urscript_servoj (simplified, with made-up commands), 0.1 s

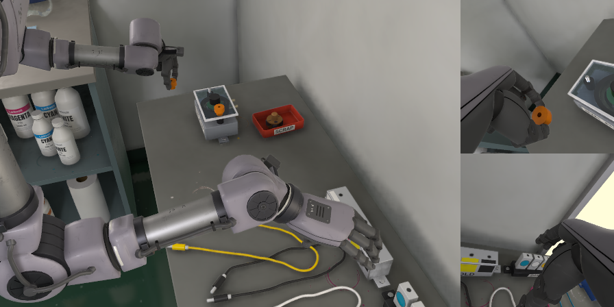R joints -7 3 105 159 50 -141, 493 -219 183, 30 -2 -95, 84 -47 27, 96, tips 15 -12 123, 26 105 124, 5 106 125, -16 106 122, -40 102 103. L joints -23 22 100 -17 -68 84, 301 484 133, 0 0 -100, -37 -93 0, 12, tips 13 -26 124, 22 -63 125, 5 -43 65, -12 -41 57, -27 -38 53. Torso joints 761. Base. Camera 207 -662 838, 16 73 -66, 97 -26 -5
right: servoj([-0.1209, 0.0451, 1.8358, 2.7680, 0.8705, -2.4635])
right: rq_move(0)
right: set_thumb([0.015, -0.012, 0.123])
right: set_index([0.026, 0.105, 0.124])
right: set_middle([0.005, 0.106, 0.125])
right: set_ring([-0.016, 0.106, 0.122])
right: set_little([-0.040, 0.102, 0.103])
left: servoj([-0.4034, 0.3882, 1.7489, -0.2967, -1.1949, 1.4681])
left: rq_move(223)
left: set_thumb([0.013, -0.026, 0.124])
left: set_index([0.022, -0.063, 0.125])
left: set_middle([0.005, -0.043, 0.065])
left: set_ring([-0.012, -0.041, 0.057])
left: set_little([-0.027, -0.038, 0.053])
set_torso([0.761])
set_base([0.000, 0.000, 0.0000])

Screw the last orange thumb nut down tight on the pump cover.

left: servoj([-0.1571, 0.3019, 1.5988, -0.3512, -1.4276, 1.5971])
left: rq_move(255)
left: set_thumb([0.017, -0.041, 0.120])
left: set_index([0.021, -0.048, 0.120])
left: set_middle([0.005, -0.044, 0.063])
left: set_ring([-0.011, -0.041, 0.057])
left: set_little([-0.027, -0.039, 0.052])
